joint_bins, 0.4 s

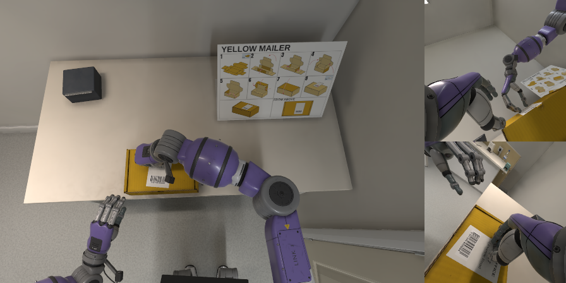R joints 110 4 -84 71 85 -61 -18, 537 148 900, 5 -11 -99, 14 98 -10, 17, tips 15 31 124, 21 65 126, 4 62 125, -12 63 121. L joints 21 89 -53 132 84 66 -35, 399 240 932, 86 -31 -41, -38 14 -91, 50, tips 15 -14 124, 21 -79 125, 4 -79 125, -12 -79 122. Torso joints 387. Base. Camera 328 -25 1721, 32 -3 -95, -5 -100 1

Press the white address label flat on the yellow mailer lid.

126 146 126 160 120 128 145 55 128 128 128 128 127 128 128 128 128 128 128 128 128 128 128 128 128 128 128 132 128 128 128 128 128 128 128 128 128 128 128 128 128 128 128 128
